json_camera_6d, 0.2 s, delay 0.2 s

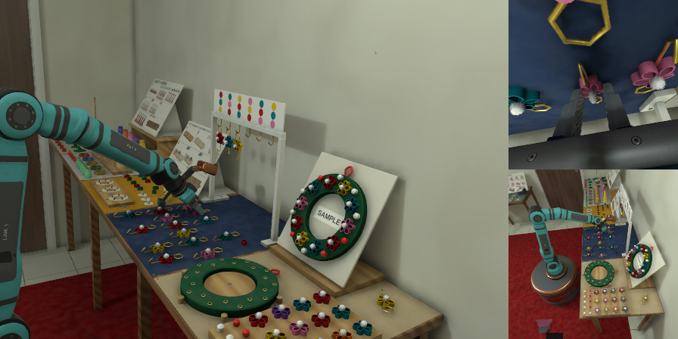R -212 157 1591, 48 67 57, -58 -25 77, 26. Base. Camera 601, 6 -96 -26
{"arm": {"position": [-0.212, 0.157, 1.591], "rotation": [-0.657, 0.704, -0.269, -0.584, -0.250, 0.773], "gripper": 0.026}, "base": [0.000, 0.000, 0.000]}

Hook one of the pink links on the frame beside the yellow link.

{"arm": {"position": [-0.201, 0.118, 1.558], "rotation": [-0.571, 0.809, -0.142, -0.631, -0.322, 0.705], "gripper": 0.022}, "base": [0.000, 0.000, 0.000]}
